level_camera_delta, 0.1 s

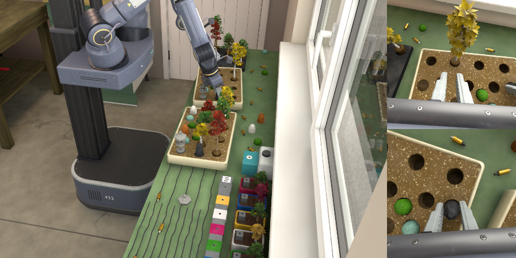R 115 855 1388, 32 94 11, 32 0 -95, 28. L 112 764 1569, 66 75 -3, -6 2 -100, 16. Base. Camera 917, 0 60 80, 100 -1 0

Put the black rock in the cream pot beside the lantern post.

R501500500500500500515 L500500500500500500500 B500500500
